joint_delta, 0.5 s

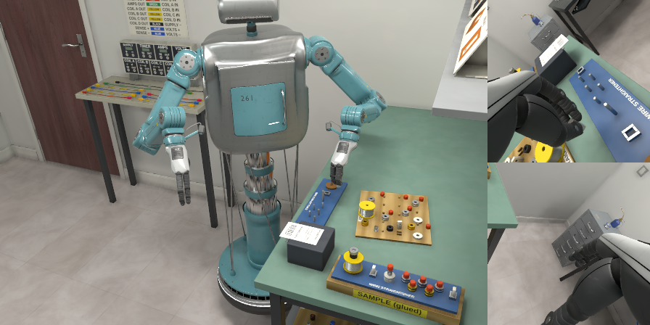R joints 31 35 -13 118 31 -96 26, 492 -283 1021, 0 0 -100, 100 0 0, 96, tips 15 -12 123, 21 106 124, 4 106 125. L joints 6 44 -16 128 41 -71 5, 388 224 918, 0 0 -100, -84 54 0, 1, tips 16 -39 124, 23 -54 125, 6 -55 125. Torso joints 369. Base. Camera 1696 -190 1778, -87 6 -49, 12 99 -7

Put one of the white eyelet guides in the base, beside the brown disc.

L397484470539406553519499t500495498i500502500m500503499 B500500500
